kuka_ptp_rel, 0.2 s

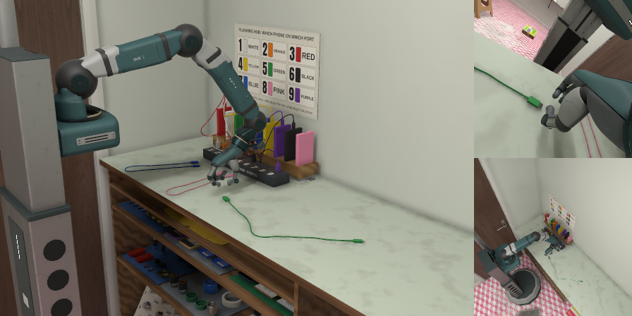R joints 12 69 78 73 -171, 478 -111 36, -7 -8 -99, -94 33 4, 11, tips 18 29 106, 17 66 108, 6 44 74. Torso joints 741. Base. Camera -550 -1573 732, 56 76 -32, 80 -60 -1

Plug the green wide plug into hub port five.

PTP_REL {A1 1.58, A2 1.44, A3 -0.68, A4 -0.70, A5 -0.12}
